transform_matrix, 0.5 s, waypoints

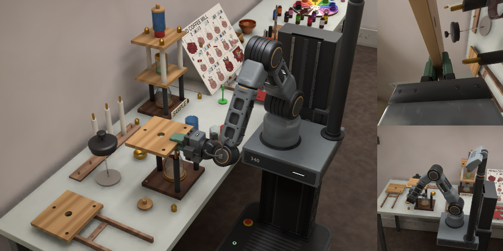R 428 -237 1067, 2 -100 -3, 0 3 -100, 14. Base. Camera 1488 477 2006, -70 -44 -57, -51 86 -3
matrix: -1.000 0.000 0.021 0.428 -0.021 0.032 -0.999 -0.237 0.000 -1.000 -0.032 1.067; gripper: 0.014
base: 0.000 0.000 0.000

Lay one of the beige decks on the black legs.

matrix: -1.000 -0.001 0.020 0.430 -0.020 0.027 -0.999 -0.237 0.000 -1.000 -0.027 1.067; gripper: 0.000
base: -0.078 0.000 0.000
